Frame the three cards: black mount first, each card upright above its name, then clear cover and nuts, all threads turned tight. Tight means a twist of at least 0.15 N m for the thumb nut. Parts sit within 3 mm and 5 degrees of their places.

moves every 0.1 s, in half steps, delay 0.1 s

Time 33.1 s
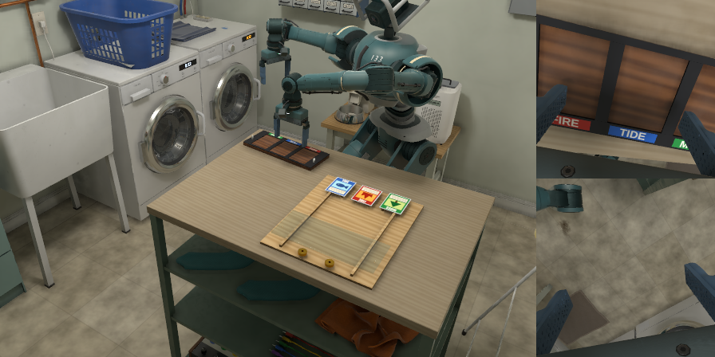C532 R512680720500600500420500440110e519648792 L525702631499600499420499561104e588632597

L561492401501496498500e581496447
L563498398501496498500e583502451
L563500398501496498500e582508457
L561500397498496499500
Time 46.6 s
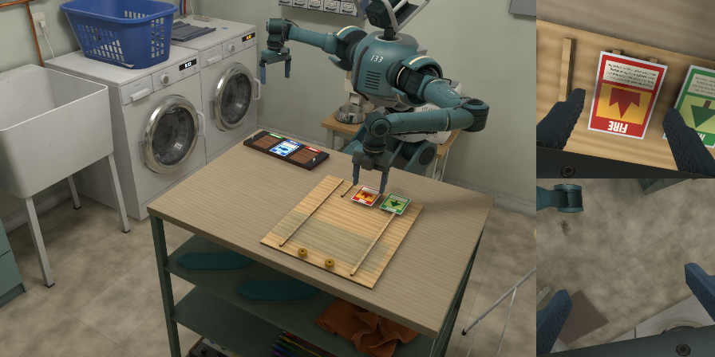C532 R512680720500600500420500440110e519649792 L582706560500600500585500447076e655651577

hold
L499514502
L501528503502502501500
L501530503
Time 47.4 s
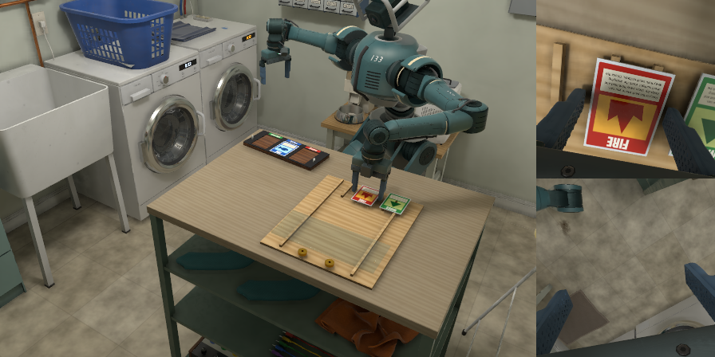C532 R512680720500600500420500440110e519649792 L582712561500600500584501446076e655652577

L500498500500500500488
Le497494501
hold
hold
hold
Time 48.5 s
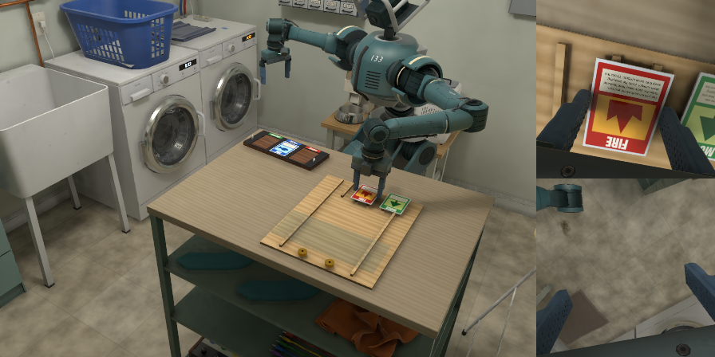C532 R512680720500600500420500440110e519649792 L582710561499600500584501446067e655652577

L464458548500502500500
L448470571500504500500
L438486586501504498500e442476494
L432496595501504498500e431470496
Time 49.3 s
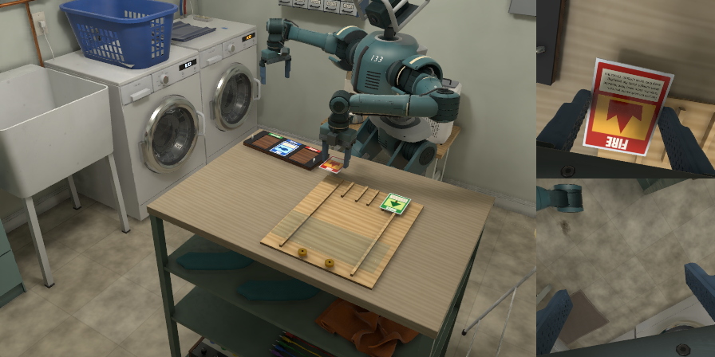C532 R512680720500600500420500440110e519649792 L557702594500600501582500442067e632644576

L432502595500504500500e407482523
L436504589501504503500e410484530
L441510581501504503500
L452520567502504501500
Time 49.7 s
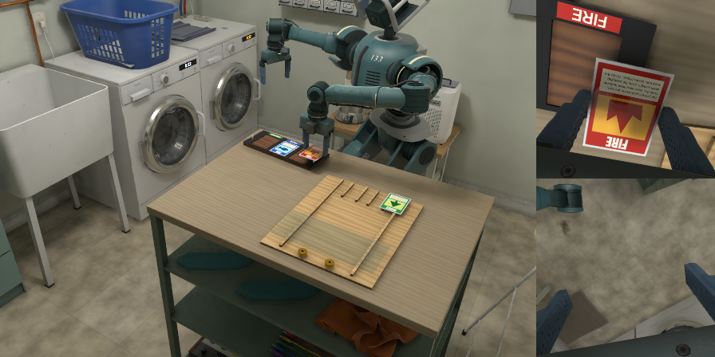C532 R512680720500600500420500440110e519648792 L543703615500600500580500440067e612640581

L467528548
L481528526
L493524507
L500514500
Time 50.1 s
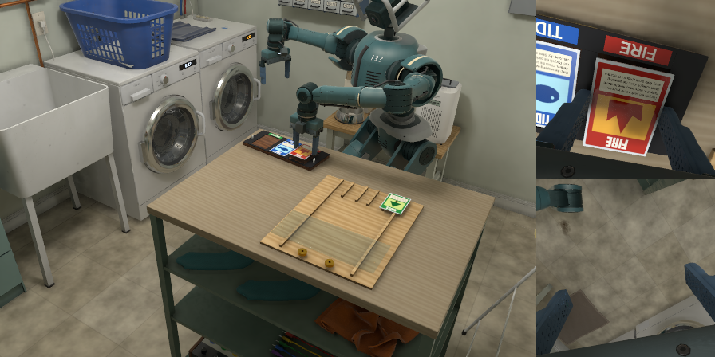C532 R511680720500600500420500440110e519649792 L536709624500600501579500439067e600642586

hold
hold
hold
L498504499498502499500
L498506499
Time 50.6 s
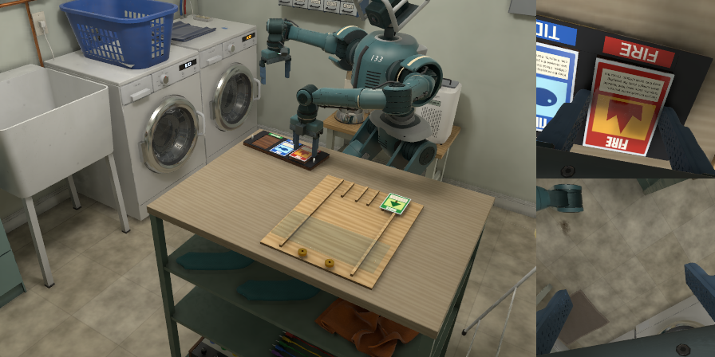C532 R512680720500600500420500440110e519649792 L536710624500600501579501439067e600643586

L500508500
L500506500
L500504500
L500504500
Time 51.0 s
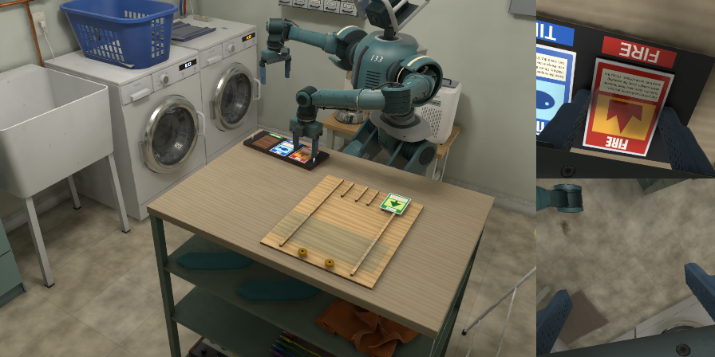C532 R512680720500600500420500440110e519649792 L536711624500600500579500438067e599643586

hold
hold
hold
L500500500499500502510
L500500500499500502506
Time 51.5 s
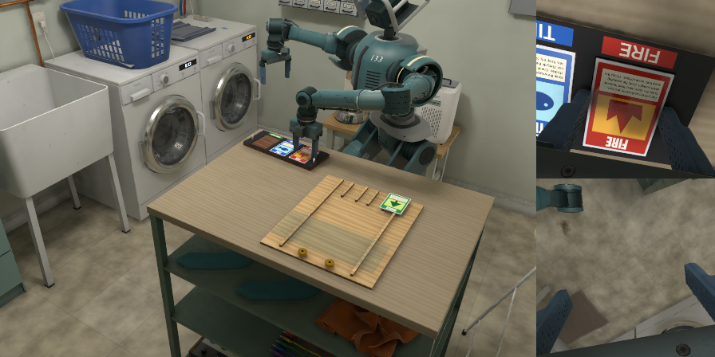C532 R512680720500600500420500440110e519649792 L536712624500600500579500438067e599644586

hold
hold
hold
hold
L501484498
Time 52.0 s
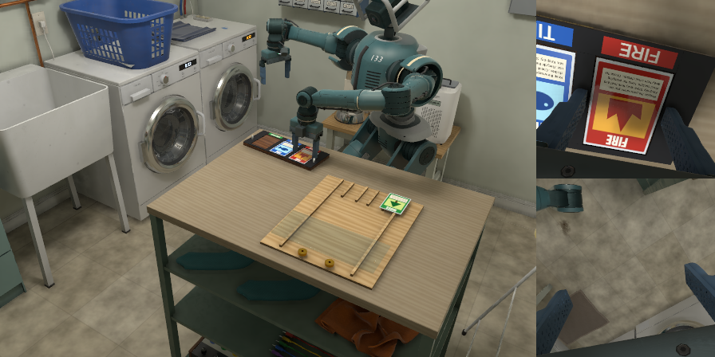C532 R512680720500600500420500440110e519649792 L536712624500600500579500438073e599644586

L504466493
L521452475
L542450453501498498503
L561464430e583488467
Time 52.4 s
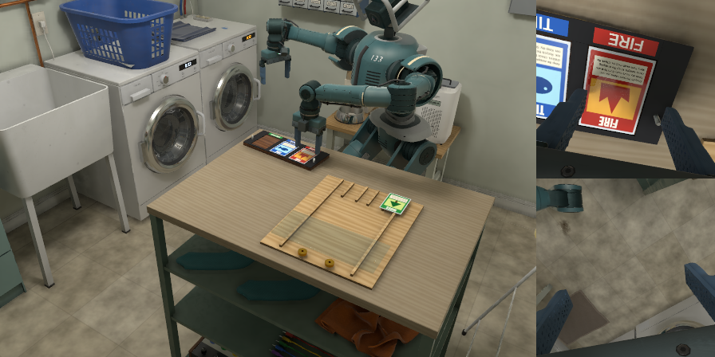C532 R511680720500600500420500440110e519649792 L539704620500600500579500438073e603641584

L575484415500496500500e600498466
L581494410500496500500
L583498408500496500500
L581500407498496499500
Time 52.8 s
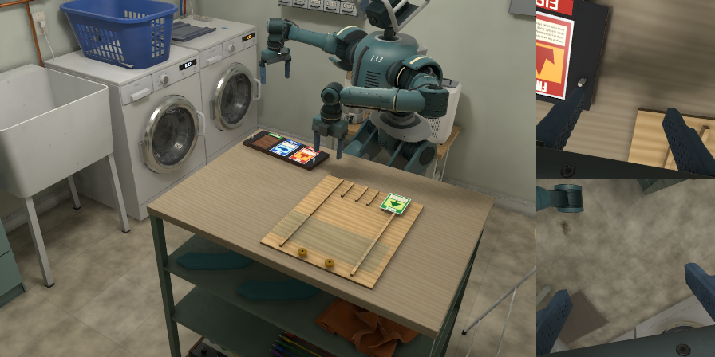C532 R512680720500600500420500440110e519649792 L556700601499600500580501440076e624641577

L582500405499496497500
L582500405501496498500
L581500407500496500500
L582500405498496499500
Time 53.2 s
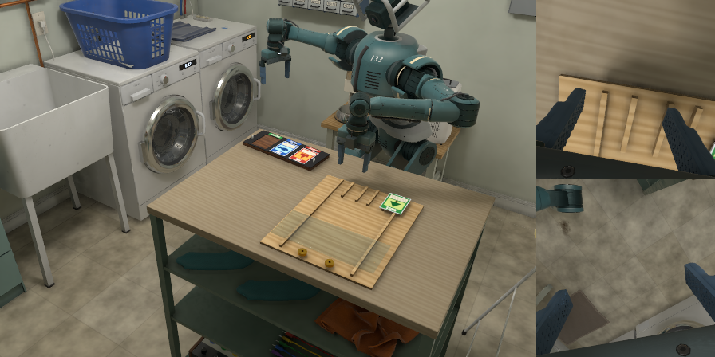C532 R512680720500600500420500440110e519649792 L575700580499600501582501443076e647647576

L582500405499496497500
L580502409499496497500
L575504415498496499500
L563512431
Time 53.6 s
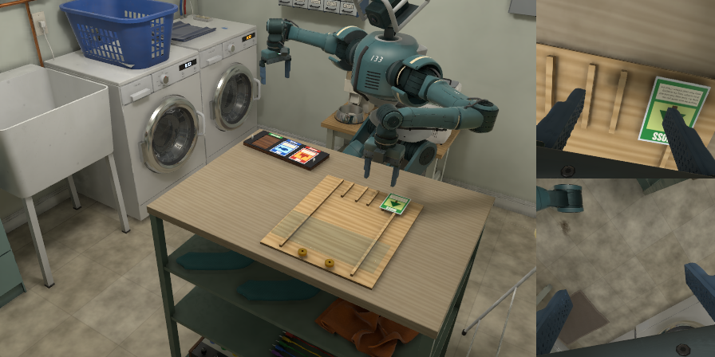C532 R512680720500600500420500440110e519649792 L593701560500600501584500445076e663653579

L547518445498498499500
L527522465
L511522486
L505512496
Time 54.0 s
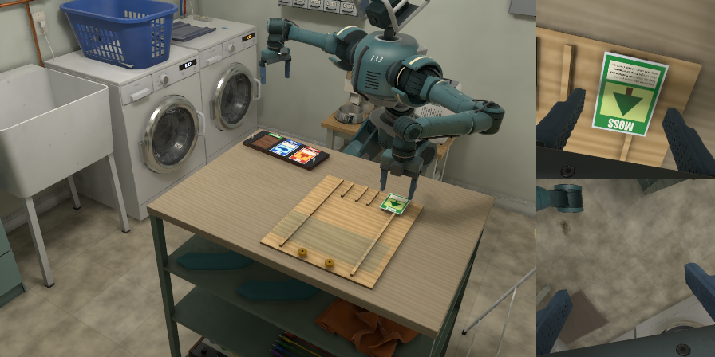C532 R512680720500600500420500440110e519649792 L602705550500600500584500446076e669656581

L501504498
hold
hold
L499514502502498501500
L500526504
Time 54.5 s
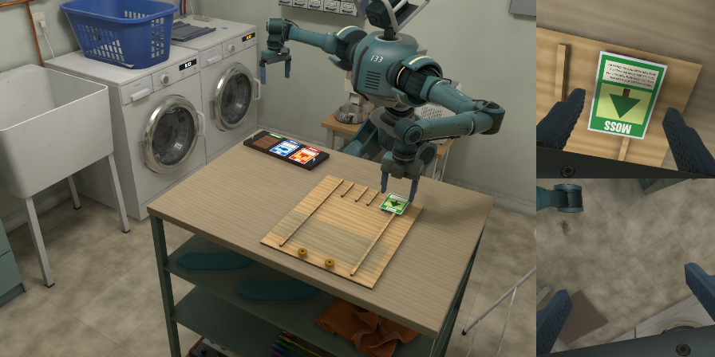C532 R512680720500600500420500440110e519649792 L602706550500600500584500446076e669656581

L501530503
L500524500
L500514500
hold
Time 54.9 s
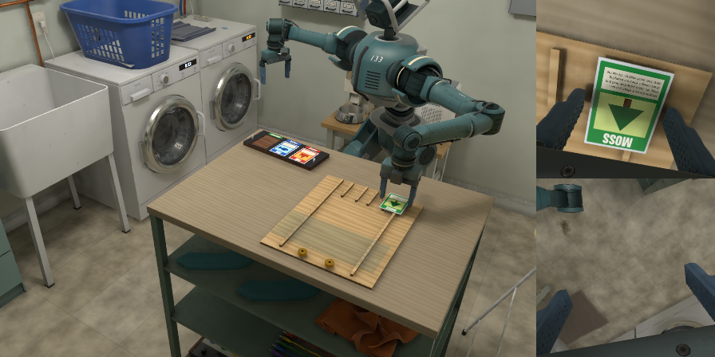C532 R512680720500600500420500440110e519649792 L602712550500600501585500447076e670656581

hold
L500498500501500503488
hold
L500500500500500500500
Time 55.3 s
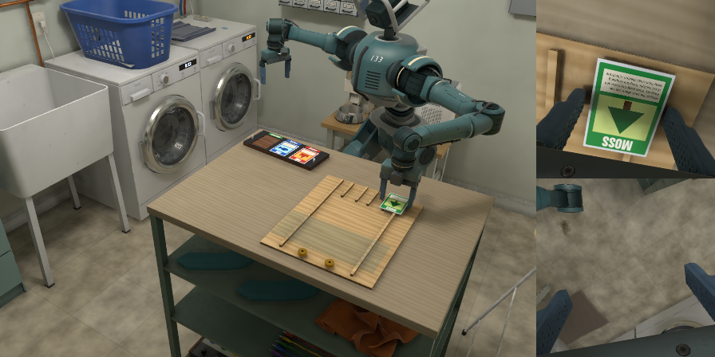C532 R511680720500600500420500440110e519649792 L602712550499600501585501447073e670656582

hold
hold
L500500500500500500496
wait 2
L497484501
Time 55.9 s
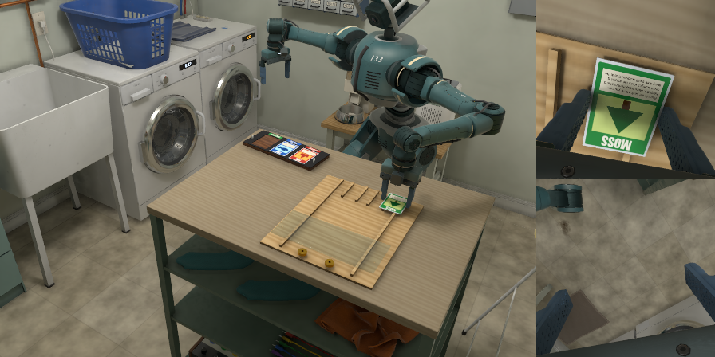C532 R512680720500600500420500440110e519649792 L602712550499600501585501447067e670656582

L491468506
L473460528
L452460550500502500500
L431472570
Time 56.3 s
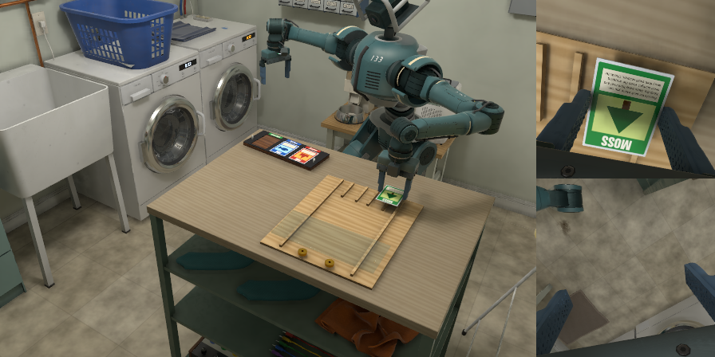C532 R512680720500600500420500440110e519649792 L598705554499600501585501447067e669656581

L418488583500502500500
L413498587
L412500589502504501500
L412500589502504501500e416476487
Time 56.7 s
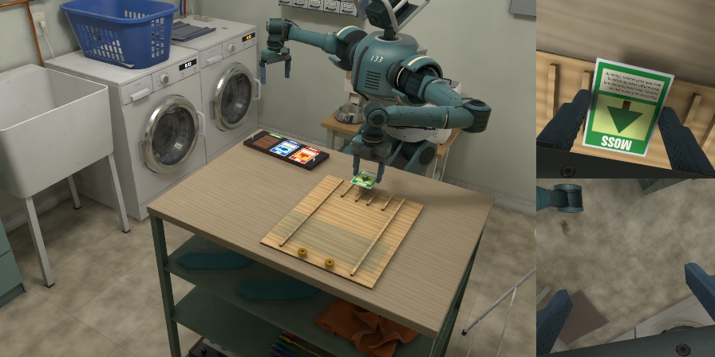C532 R512680720500600500420500440110e519649792 L580702572500600500584501446067e657652577

L412500589e406472492
L411500588500502500500
L412502589
L412500589502502501500
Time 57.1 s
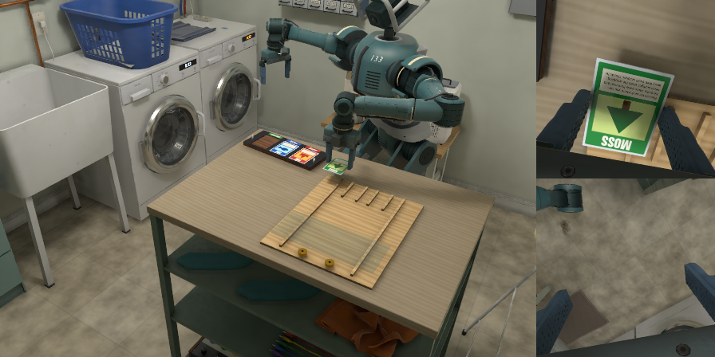C532 R512680720500600500420500440110e519649792 L560702592500600501583500444067e636647575

L412500589501504503500
L412500589e394482532
L412500589500502500500
L412500586500504500500
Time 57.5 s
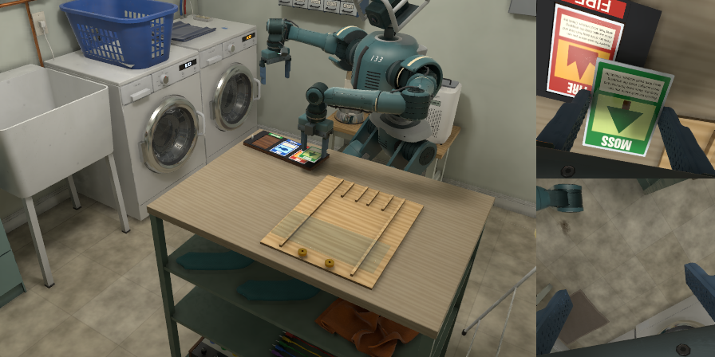C532 R512680720500600500420500440110e519649792 L540702612500600501582501442067e612644580

L412500589
L412500589501502503500
L413500587
L414502583499504502500
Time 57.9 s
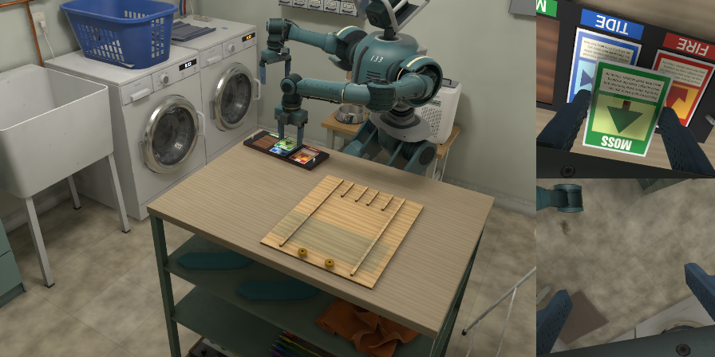C532 R512680720500600500420500440110e519649792 L521702632500600501580501441067e589644593

L419508579
L434516567
L451524547501502503500
L472528525
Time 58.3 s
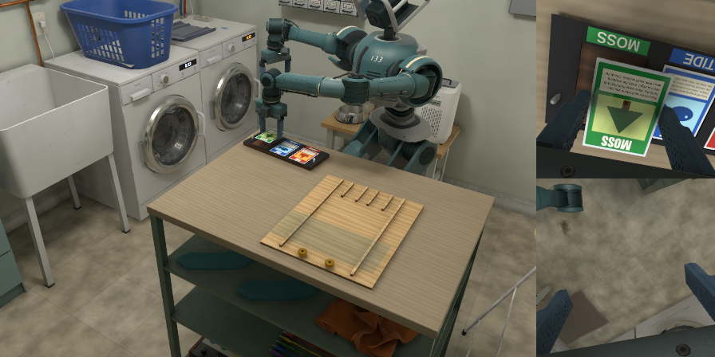C532 R511680720500600500420500440110e519649792 L505705648500600501579501439067e572646611

L489526510
L497516501500500500500
hold
hold
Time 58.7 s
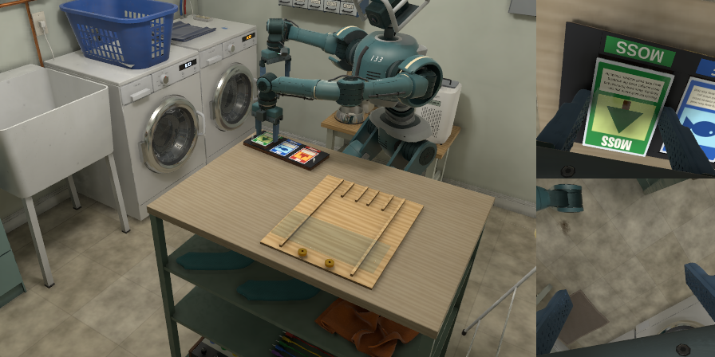C532 R512680720500600500420500440110e519649792 L502709650499600501579501439067e569650616

hold
L500504500
L500508500
L502508501
L500506500
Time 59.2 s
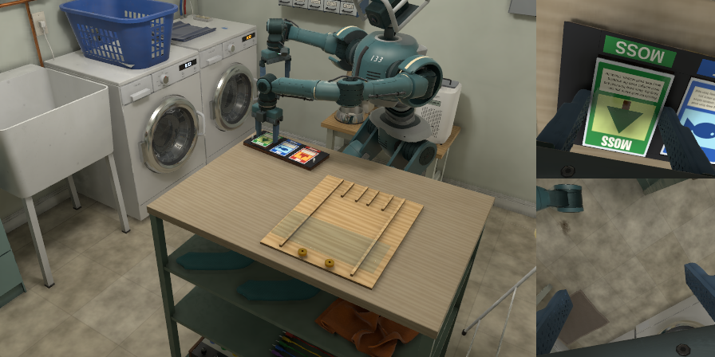C532 R512680720500600500420500440110e519649792 L502711650500600501579501439067e569650616

L500506500
L500506500
hold
hold
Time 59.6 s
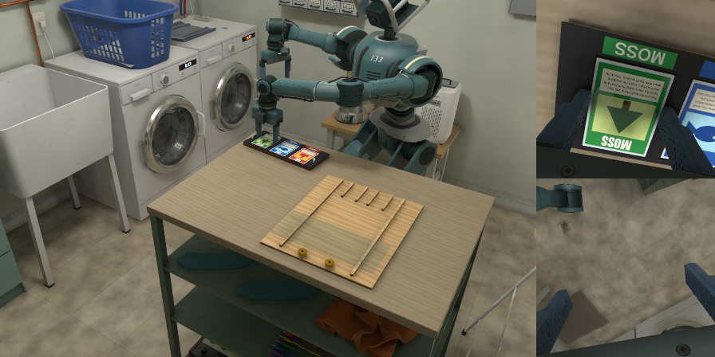C532 R512680720500600500420500440110e519649792 L502712650500600501579501439067e569651616

hold
L500500500500500500510
L500500500500500500506
hold
hold
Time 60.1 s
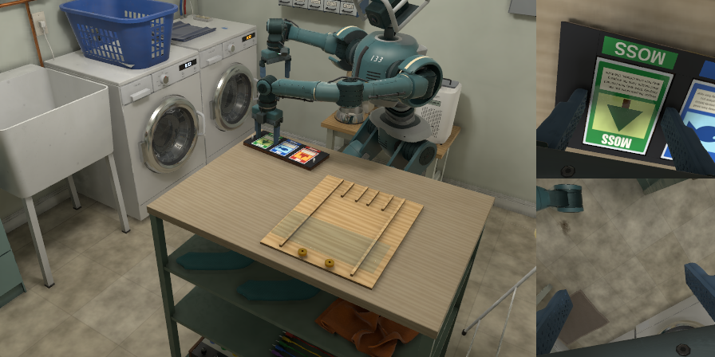C532 R512680720500600500420500440110e519649792 L502712650499600501579501439073e569651616

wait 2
R490502486498508503500 L500484500
R476504471496518507500 L498464496501496503500
R457508449491532511500 L492444483498482506500e507466493
R441512429485544516500 L483436470498464511537e511458490
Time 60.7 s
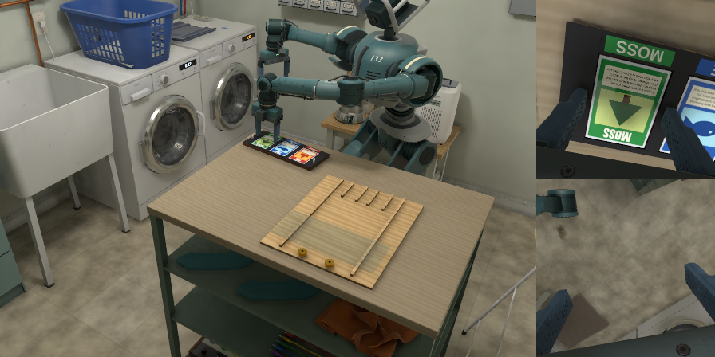C532 R509680717498600498416497446110e518649790 L502708650499600501580502440073e570649615

R427514413479554518500 L473452457499444516500
R419514403475560517500 L469478445500430522500
R415514398472562518500 L466494438503424525500
R414514397468562517500 L464498437506422528500
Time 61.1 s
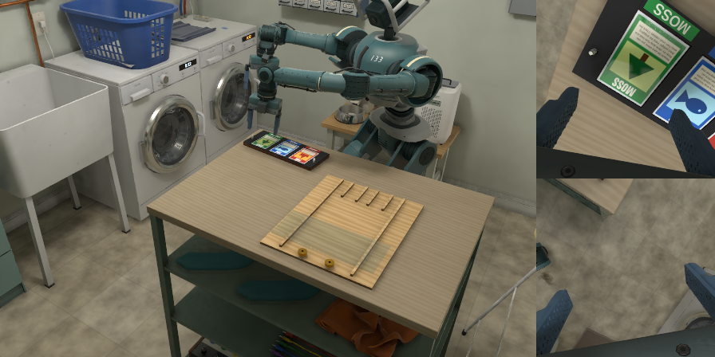C532 R494683699484598487403482483110e513650778 L497698641487599497596512475093e573642612

R414514397464560515500 L463498439511424528500
R415514398461558513500 L464500437512426529500
R414512397457558511500 L464500437517426530500
R415512398457556508500 L465498440520426532500
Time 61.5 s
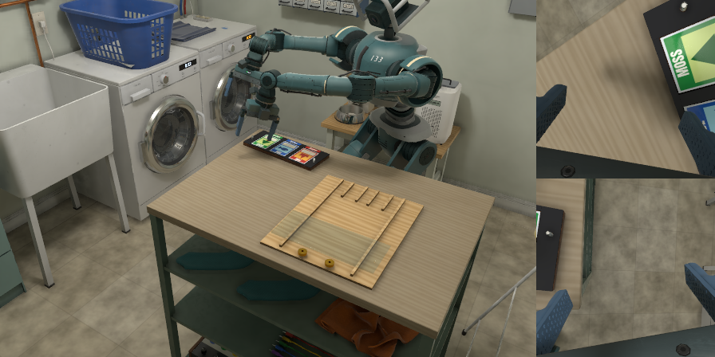C532 R476686676465590474409474534110e509653763 L489698627469595491589532533110e577643606

R415510398454554506500 L464498437523428534500
R417510400451552507500 L466500438526430533500
R419514403450548504500 L465498440531432534500
R425516409451542502500 L465496440534434536500
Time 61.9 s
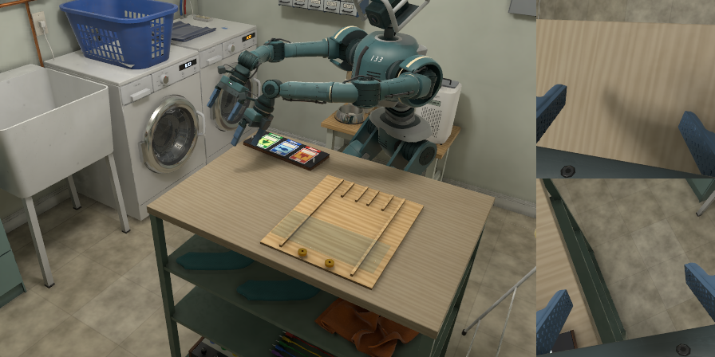C532 R457688654449578463433491573110e510658745 L482697613453587486548539579110e580645602

R440522426458534502500 L466496438536436537500e511512486
R455526445468524501500 L466498438537438538500
R473528468482514503500 L467496441540442538500
R490524486492506502500 L469498445541448536500
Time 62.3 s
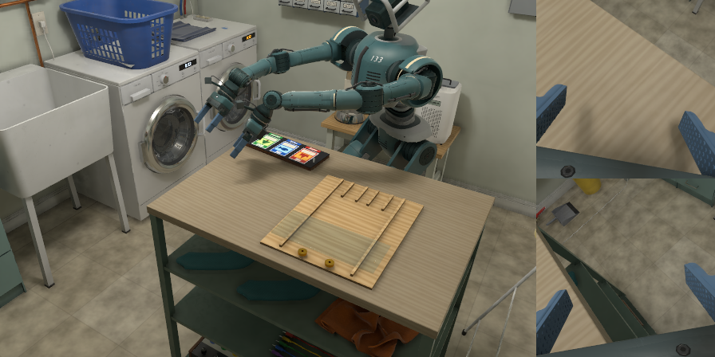C532 R444693637439565456454516587110e514664727 L474696599438576481495520598110e582649599

R498514496 L475496453536456530500
L480496464529466526500
L485498476520478517500
R500500500 L491500485512486510500
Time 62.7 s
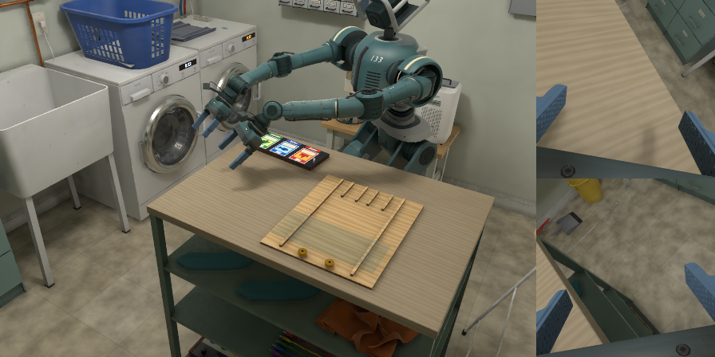C532 R442696635437563455456519588110e516666725 L468696588428565478461488591110e583654598

L495500492506494506500
hold
hold
hold
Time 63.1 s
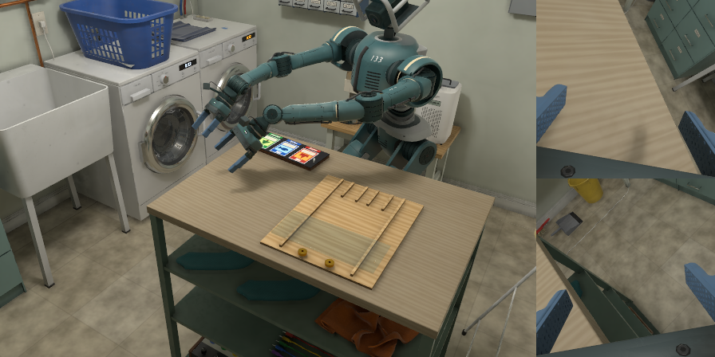C532 R442696635437563455456519588110e516666725 L467696586426563477456480588110e583655598

B500501503
B500505513
B500511527
B499517540
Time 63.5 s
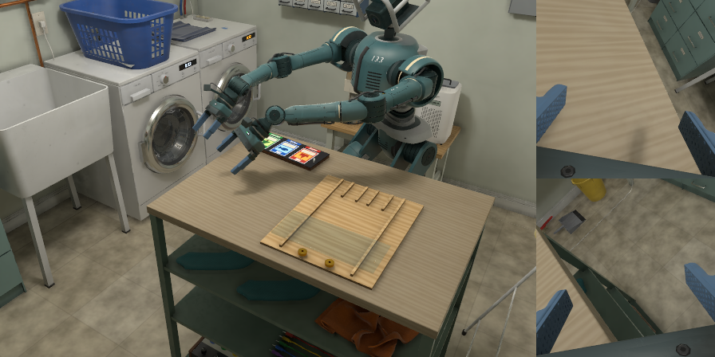C532 R445696629438563453454519587110e516666723 L471696581426563475454481587110e585655596

B499522551
B498526561
L500500500 B498528567
B498529571
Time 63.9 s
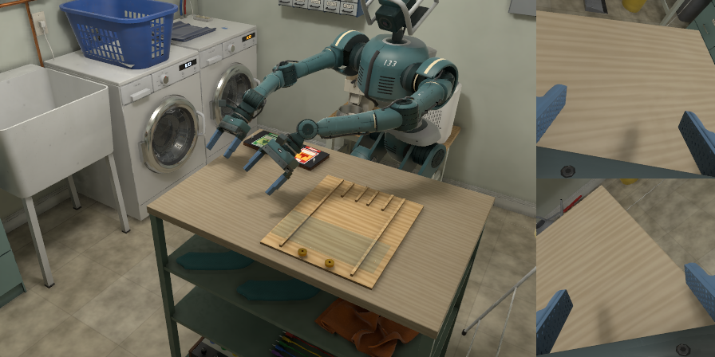C532 R466696592447563443440519578110e520666698 L500696548432563463440481578110e607655584

B498529572
B498529570
B498527565
B498524558
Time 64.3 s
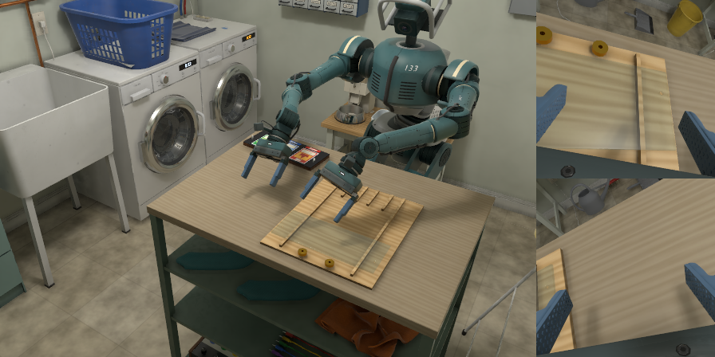C532 R503696549461563434424519563110e532666665 L545696514441563449425481563110e642655572

B499520549
B499515537
B500510524
hold
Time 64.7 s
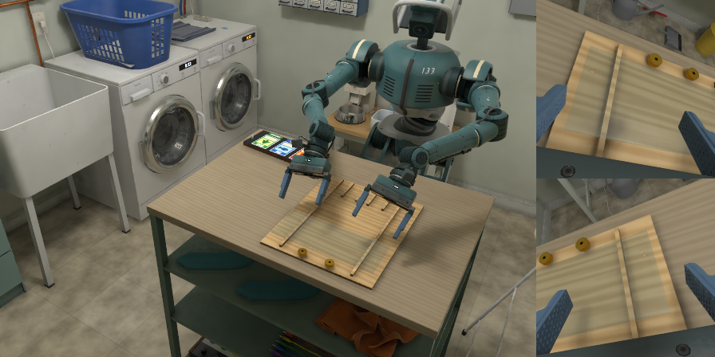C532 R530696527470563429417519552110e544666643 L577696498448563442417480552110e667655569

hold
hold
R500500500
hold
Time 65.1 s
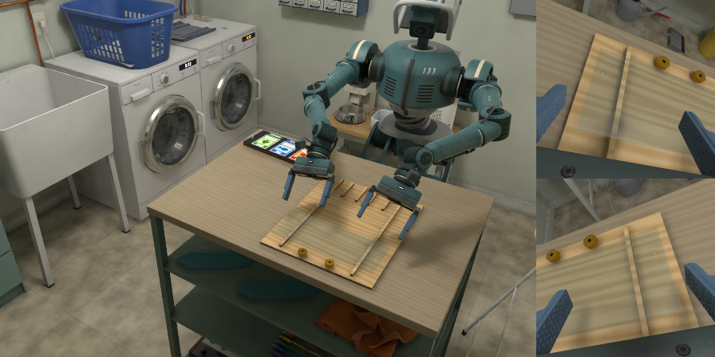C532 R531696527471563428416519551110e546666641 L578696498449563441417481552110e670655569

hold
hold
R501514502 L494514501
R503530501 L487532502
R503542501 L484546503
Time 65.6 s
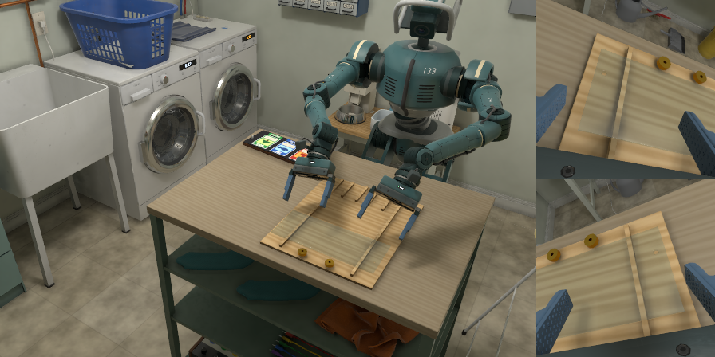C532 R532697526471563428416519551110e546666641 L578697498449563441416481551110e669656569

R505546502 L486548504
R506536499 L489538505
R505524497 L493526503
R505512497 L495514503
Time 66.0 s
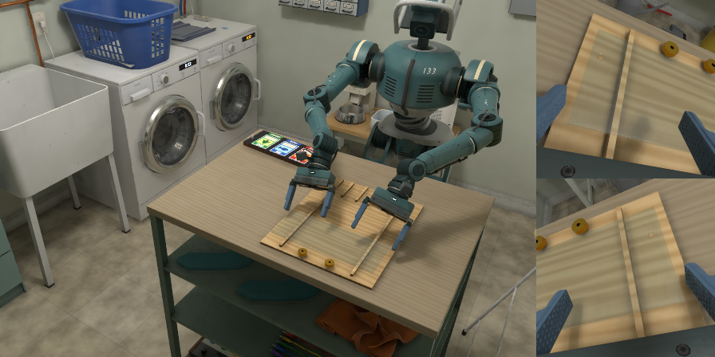C532 R532706526471563428416519551110e547670641 L575706499449563441416481551110e666661570

R505504497500502500500 L494504505
R509500496 L492500506
R510500493 L489500505
R515498490 L486500509
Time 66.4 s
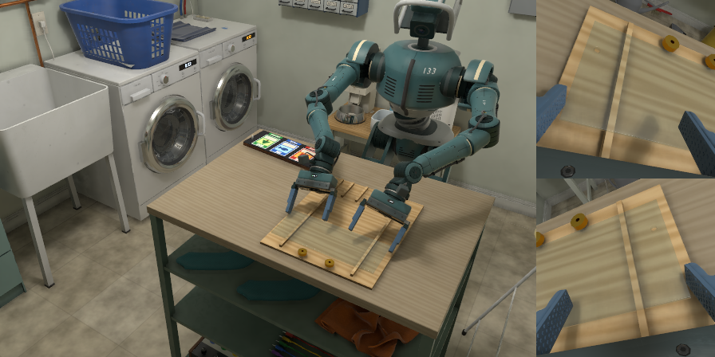C532 R534707526470563429417519552110e548671641 L573708499449563441416481551110e664661571

R521498488 L480498514
R525498488 L476498516
R527498487 L475498518
R529496486
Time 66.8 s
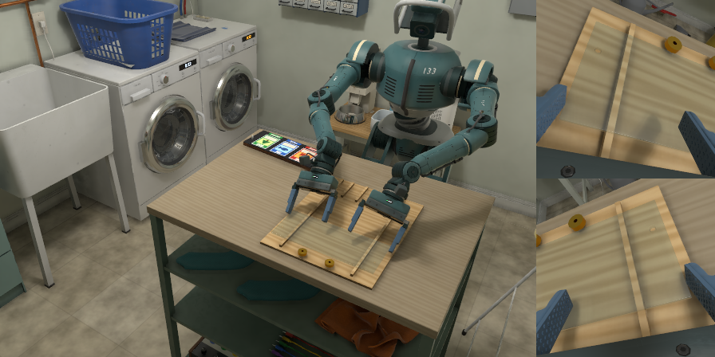C532 R533708525468564430417517554110e550671639 L573708499452563440415483550110e663661571

R530496488496494495500
R530496488
hold
L475496521
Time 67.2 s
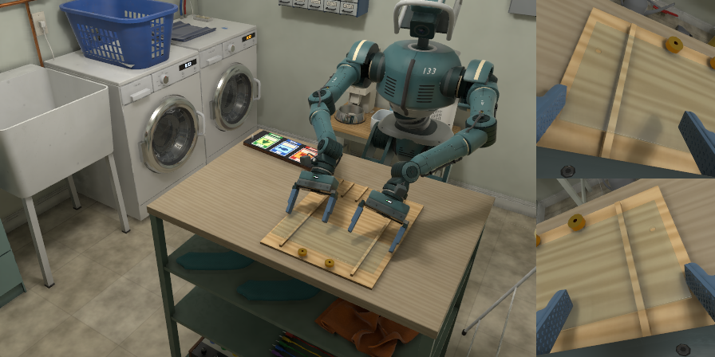C532 R534708525467564430417516554110e551670639 L573708499452563439415484550110e662661571

R534494497 L481494529
R542492509 L488494541
R552492522 L498494556
R560492533 L506494568
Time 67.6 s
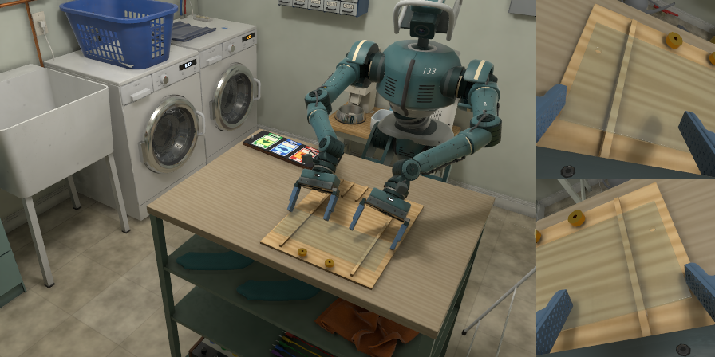C532 R535707528467564430417516554110e548671641 L575708502453563439415484549110e665661570

R564494541 L508494574
R564494541 L509496575e547488491
R563496539 L508498572
R560496533 L505498566
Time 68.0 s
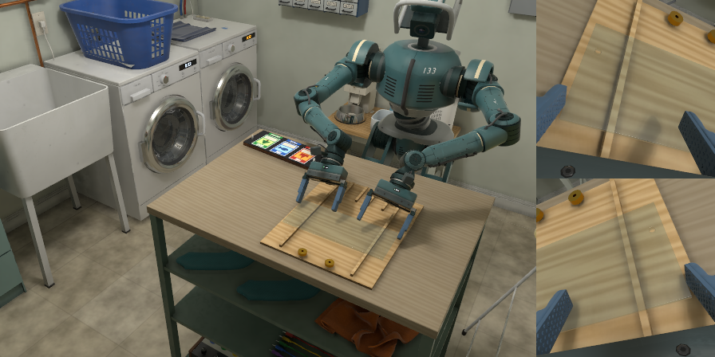C532 R542707539466564431418516554110e539673649 L582708513453563438414484549110e677658568

R552498522 L498498556
R545498512 L490498545
L482498533
R532496493
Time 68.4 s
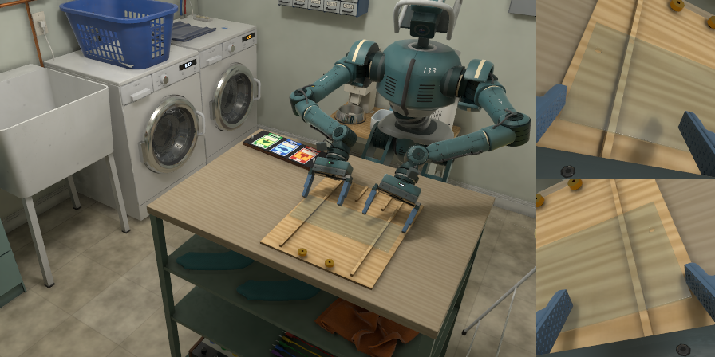C532 R546708546466564431418516555110e535675653 L587708520453563438414484549110e684658567

hold
hold
R525496492 L480496518
R520496495 L485496516
R513496500 L492496511
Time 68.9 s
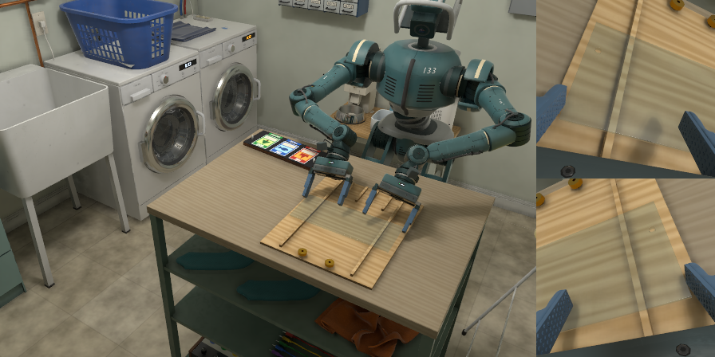C532 R547708546467564430417516554110e534675654 L587708520453563439415484549110e685658567

R508494503 L496498506
R500496504 L501498502
R494498505 L505498497
R490498507 L510498493
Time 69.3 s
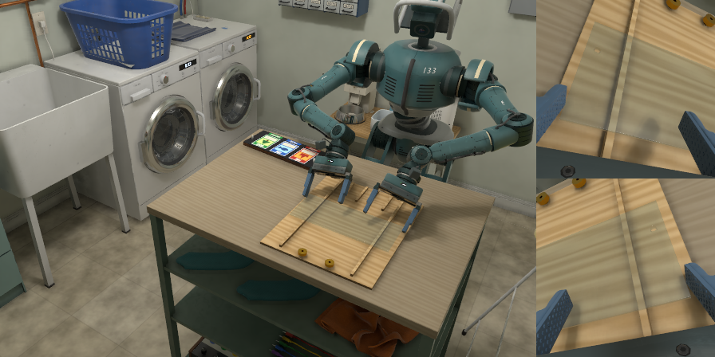C532 R547707547470563429417518552110e533675656 L587708520450563441416482551110e686658567

R490498507 L510500493
hold
L504500498
L502500499
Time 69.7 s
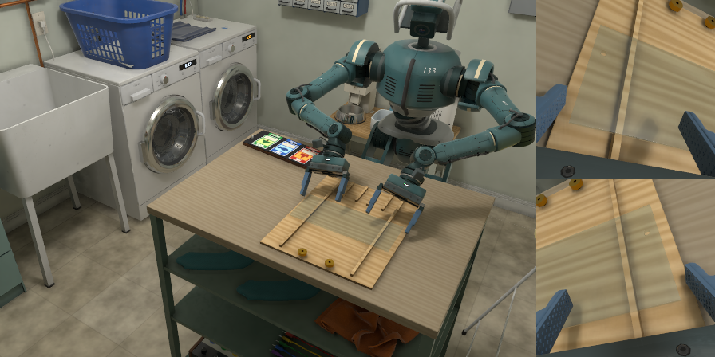C532 R545707548470563428416519552110e532675657 L588708519449563441416481551110e688658567

hold
R500498500 L500498500
R500486500 L499486498
R498470496e499494498 L498468496502500499500e497474499
